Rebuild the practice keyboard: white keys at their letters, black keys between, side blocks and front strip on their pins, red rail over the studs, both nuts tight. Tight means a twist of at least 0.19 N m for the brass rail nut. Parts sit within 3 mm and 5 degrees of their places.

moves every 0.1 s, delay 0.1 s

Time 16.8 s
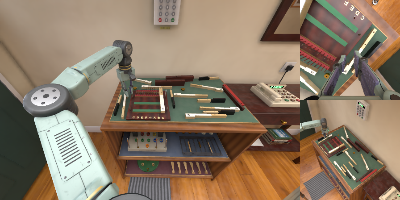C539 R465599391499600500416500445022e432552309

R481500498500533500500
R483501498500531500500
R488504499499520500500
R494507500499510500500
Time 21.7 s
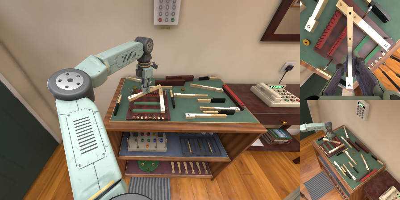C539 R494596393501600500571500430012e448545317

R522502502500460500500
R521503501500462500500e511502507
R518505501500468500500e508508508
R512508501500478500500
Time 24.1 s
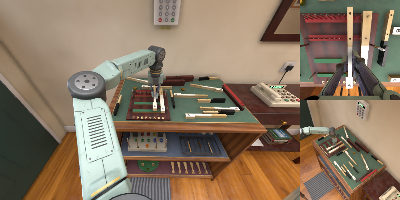C539 R506607394500600501600500497012e452549321

R500507500
R499505499501500499500
R499504499
R500503500500500499500
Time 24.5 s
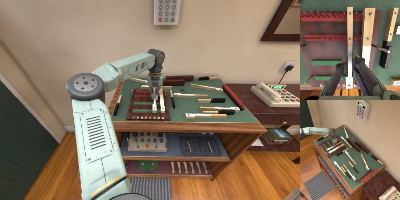C539 R505610394501600502600499497012e450550321

hold
hold
hold
R500500500500500500514
R500500500500500500507
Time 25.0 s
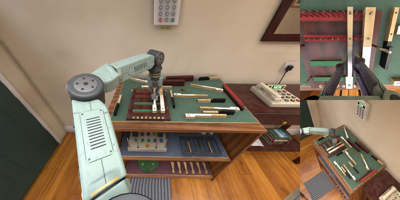C539 R506610394501600501600499497012e450551321

hold
hold
hold
hold
R501493499500501500500
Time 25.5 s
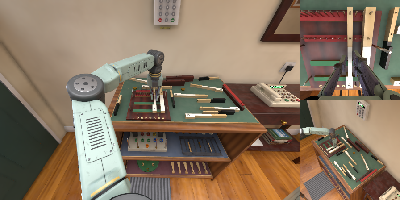C539 R506610394501600501600499497019e450551321

R505485498500503500500
R519483492501512500500
R533485485501522500503
R545488479500531501503
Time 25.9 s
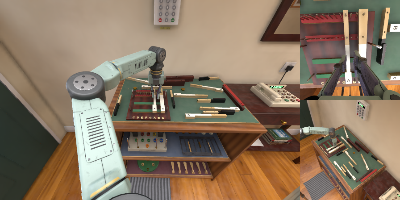C539 R511604392502600502599499484019e453548321

R551489477500535501500
R554491476500536501500
R553492476499536501500
R554493476499536501500
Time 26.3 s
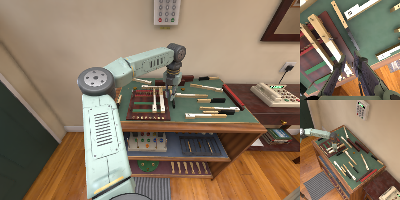C539 R533600381501600501578500437022e464547325

R556494475499537500500
R555495475499537500500
R553497476500536500500
R549499478500533500500
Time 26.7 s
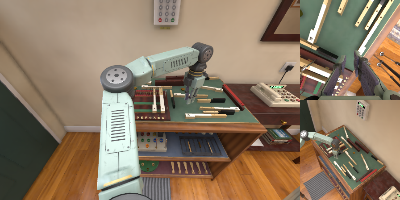C539 R557597370500600500532500405022e479548329

R540503482500527500500
R526508488500518500500
R512511495500508499500
R504508499
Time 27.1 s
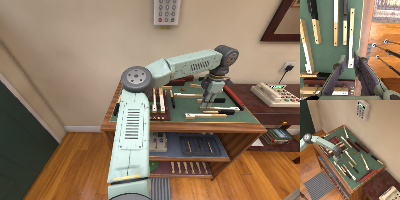C539 R571599364499600500498500400022e488550331

hold
R500500499500500500500
R500500499
hold
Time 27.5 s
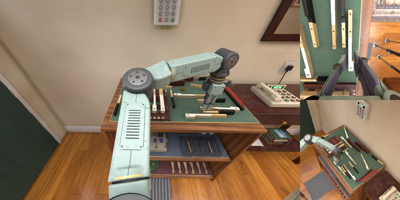C539 R572601363500600500497500400022e488550331

hold
hold
R500510500
R500522501
R500531501
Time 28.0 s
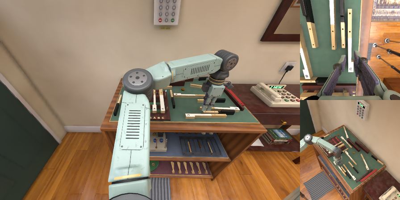C539 R572605363500600500497500400022e488553331

R500531500
R500524499
R500514500
R500507500
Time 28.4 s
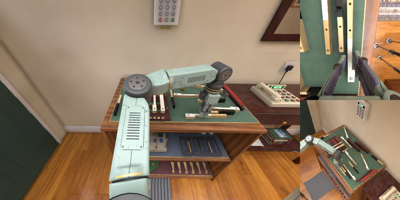C539 R572616363500600500497500400022e487557333

hold
hold
R500499500500500500478
hold
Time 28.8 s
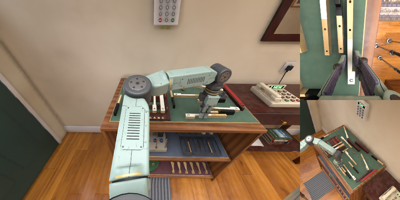C539 R572616363500600500497500400021e487558333

hold
hold
hold
hold
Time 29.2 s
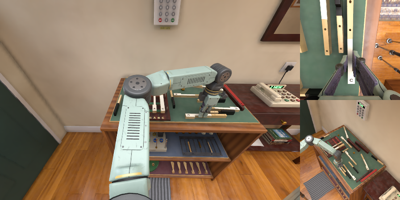C539 R572616363500600500497500400013e487558333

hold
hold
R500490500
R500480500
R498473500500499500500
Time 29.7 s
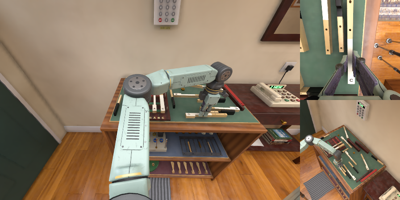C539 R572612363500600500497500400012e487556332

R493472502500497500500
R478474506500490500500
R462479510500483500500
R451481514499477500500
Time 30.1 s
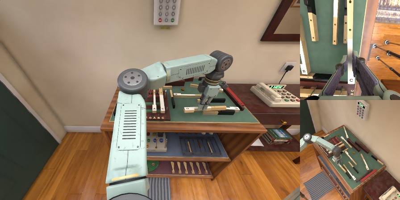C539 R563601366500600501512501401012e480550330

R447484514499475500500
R444486515500474501500
R442488515500474501500
R443489515499474501500
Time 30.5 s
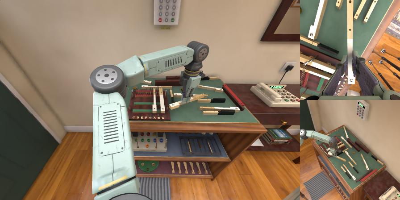C539 R539595373500600501548500412012e463545324

R443490515499473501500
R442491516500473501500
R442492516501474500500
R443494515500474500500
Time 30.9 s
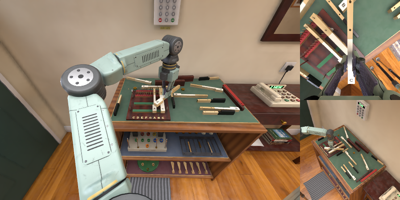C539 R514591380500600500579500439012e450542317

R443495515500474501500
R442496515500473501500
R442498515500473501500
R447502514500476501500
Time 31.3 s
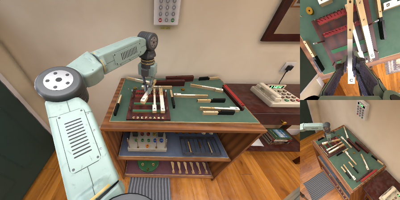C539 R489589386500600500597500475012e441541311

R454506512501479501500
R471515508501486500500
R486522504500493500500
R495522502
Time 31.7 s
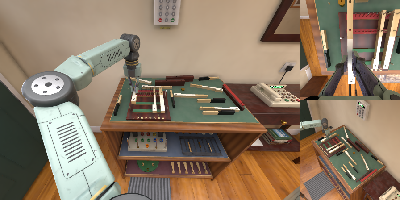C539 R475595390500600500600500497012e437544309

R499518500
R501510500
R500505500
R500502500
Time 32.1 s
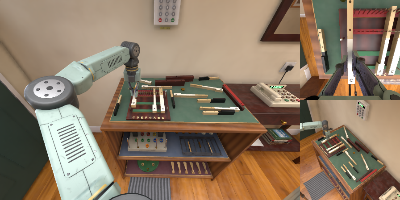C539 R475600390499600500600501497012e435546310

hold
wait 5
R500501500501500500500
R500502500
R500503500
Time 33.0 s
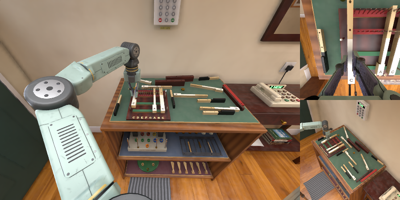C539 R475601390499600500600501497012e435546309

R500505500
R500507500
R500508500
R500509500
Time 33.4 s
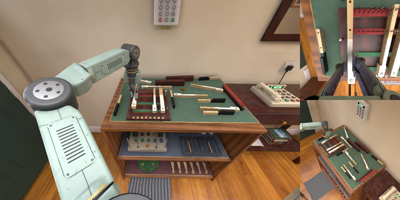C539 R475603390499600501600501497012e434548309

R500510500
R500510500
R500509500
R500508500
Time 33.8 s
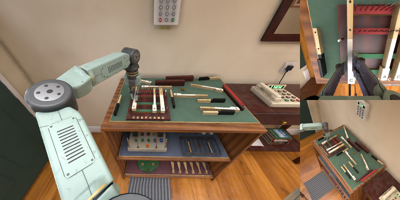C539 R475607390499600501600501497012e434549310

R500506500499500500500
R500504500
R500503500
hold
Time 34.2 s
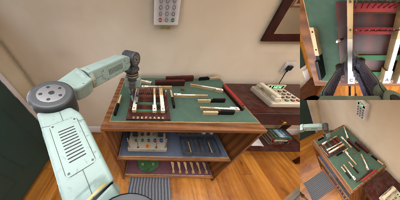C539 R475610390499600500600501497012e434550310

hold
hold
R500500500500500500515
R500500500500500500507
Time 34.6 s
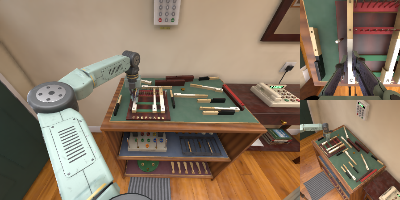C539 R475610390499600500600501497014e434551310

hold
hold
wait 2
R502493500
R507486499500498500500
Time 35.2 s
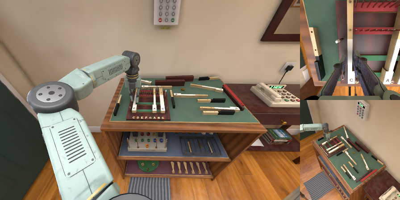C539 R475610390499600500600501497020e434551310

R522485498500492500500
R539487497500486500500
R551491495500483500500
R558492494500481500500e524500517
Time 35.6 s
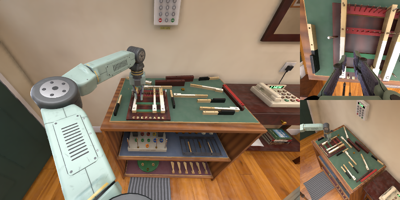C539 R487604389499600500599501512020e441546313

R560493494500480500500e527503519
R560494495500479500500e531499518
R560494494500479500500
R560495494500479500500
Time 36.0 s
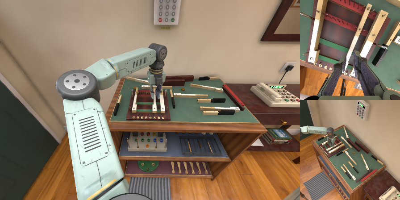C539 R513601386499600500591501541020e454545321

R559496495501480500500e537503516
R560496494501480499500e537508516
R558496494500480499500
R558496494500480500500
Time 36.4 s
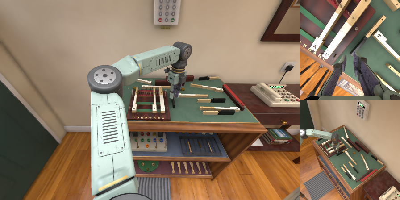C539 R536599384499600500577501564020e467546326

R560496494501479500500
R559497495501479499500
R560498495501480499500
R559499494500480500500
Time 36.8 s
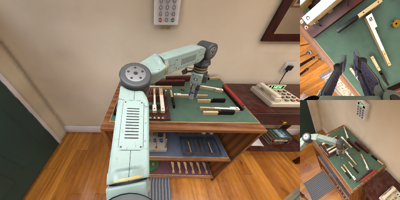C539 R565597381500600500550500587020e495546329

R559499494500480500500
R558500494501480500500
R554502495501481499500
R546504496501484500500
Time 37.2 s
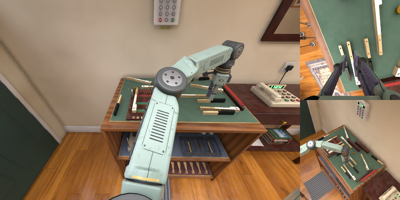C539 R591597377500600499521501598020e522550324

R529508498501490500500
R516511499501495500500
R504508502
hold
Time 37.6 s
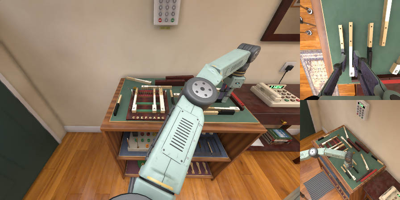C539 R602600376499600499508501600020e533554320

hold
hold
hold
hold
hold
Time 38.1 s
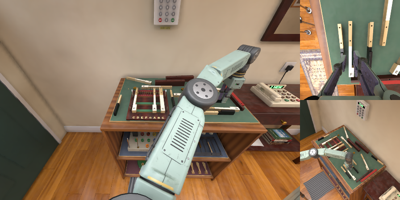C539 R602601377500600500508500600020e533554320

R501510500
R502522500
R502531501
R502532501
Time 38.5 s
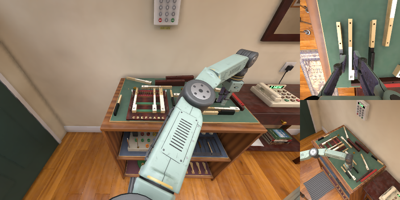C539 R603609377499600500508500600020e532557322

R501525500
R500514499
R500506500500499499500
hold
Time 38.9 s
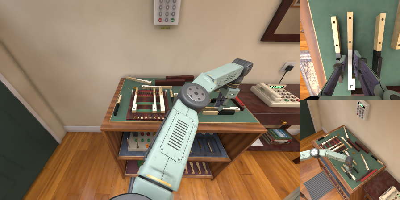C539 R603616377500600500508500600020e530560323

hold
R500500500500500500480
hold
hold
hold
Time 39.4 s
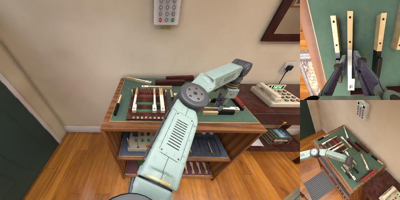C539 R603616377500600500507500600013e530560323

hold
hold
hold
hold
R500490499
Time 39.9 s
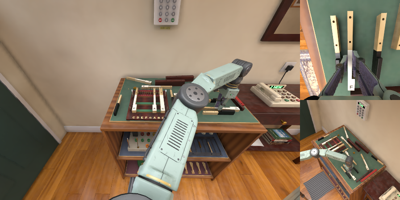C539 R603616377500600500507500600012e530560323

R500479500
R498471500500501500500
R493469501500503500500
R478471504500509500500
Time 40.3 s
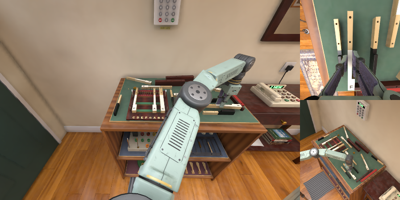C539 R602607377500600500509500600012e531556322

R462475507500515500500
R450480509500519500500
R444484510499521501500
R441487510499523501500
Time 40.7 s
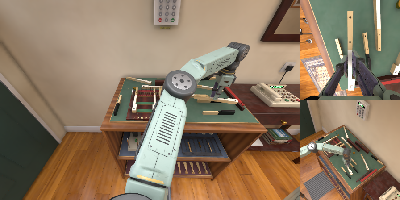C539 R585597380500600501532499595012e510548327

R441489510499524500500
R441491510499523500500
R441493510499523500500
R441495510499523501500
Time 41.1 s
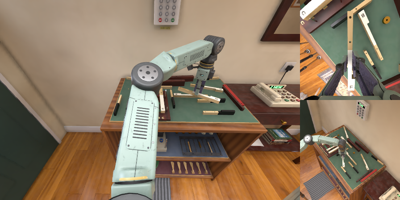C539 R559592385500600500563500578012e487544328

R441496511500523501500
R441497511500523500500
R439498510499524500500
R441500510499524501500
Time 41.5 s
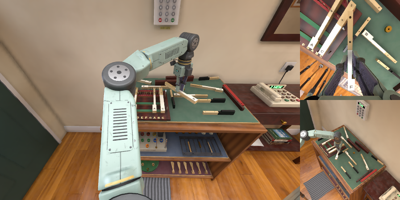C539 R533591390500600500586500551012e468545326

R442503510500523501500
R440505510500524500500
R443507510500523500500
R448512509500520501500
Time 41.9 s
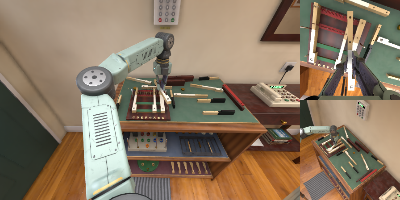C539 R511592394500600500597500522012e457546323

R458516508500516501500
R475517505500510500500
R489515502500505500500
R498509500
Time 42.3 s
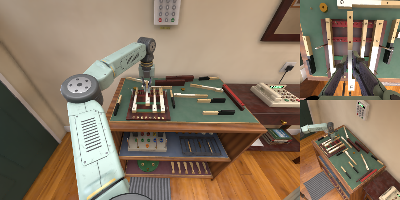C539 R493598397500600500600500498012e448551320

R500504500
hold
R500501500
hold
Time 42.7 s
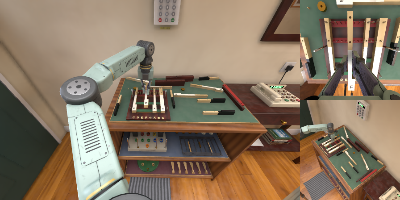C539 R492601397500600500600500497012e447552320

hold
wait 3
R500501499500500501500
R501502498
R501503499
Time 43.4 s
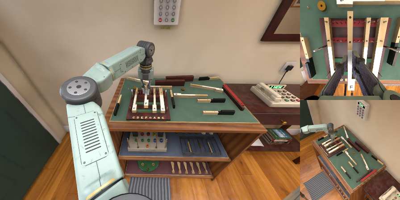C539 R492601397499600500600501497012e447552320

R500505500
R500507500
R500508500
R500509500
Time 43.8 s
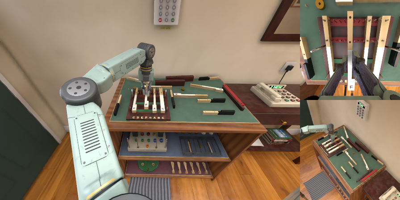C539 R492604397499600500600501497012e446553320

R500510500
R500510500
R500509500
R500507500
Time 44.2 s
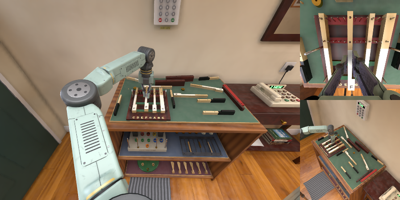C539 R492608397499600500600501497012e446555320

R500506501499500499500
R500504501
R500503500
R500502500
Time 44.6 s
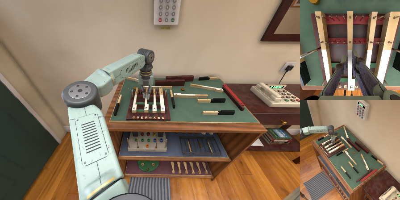C539 R492610397499600499600501497012e446556320

hold
hold
R500500500499500500514
R500500500499500500507
